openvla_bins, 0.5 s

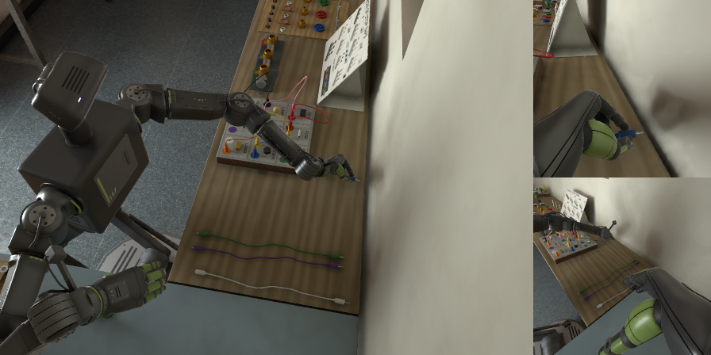R -290 212 911, -19 13 97, 94 -27 22, 96, tips 15 -12 123, 21 106 124, 4 106 125, -13 107 122, -28 104 102. L 292 -4 1491, 65 58 50, -25 78 -57, 2, tips 15 -34 125, 16 -57 126, 7 -44 66, -10 -42 59, -21 -40 53. Base. Camera 1247, 2 -59 -81

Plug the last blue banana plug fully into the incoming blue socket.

128 128 128 128 128 128 255 128 128 128 128 128 128 128 128 128 128 128 128 128 128 128 110 101 110 145 128 196 1 128 128 128 128 128 128 128 128 127 128 127 126 128 127 127 128 128 128
